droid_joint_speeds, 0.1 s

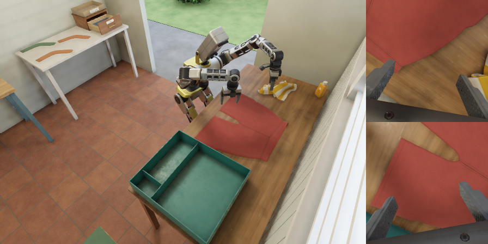R joints 143 26 -127 83 -43 92 -105, 444 -160 225, -3 -2 -100, 55 83 -3, 92. L joints 135 23 -125 65 -48 87 -113, 533 169 235, 13 -8 -99, -58 81 -14, 92. Torso joints 233. Base. Camera 1065 -1017 1180, -54 40 -74, 64 76 -5

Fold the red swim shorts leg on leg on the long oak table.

[-0.11, -0.06, 0.23, 0.13, -0.08, -0.03, 0.94, 0.18, 0.00, 0.00, -0.12, 0.07, -0.03, -0.32, 0.67, 0.18, -0.004, 0.000, 0.000, 0.00]
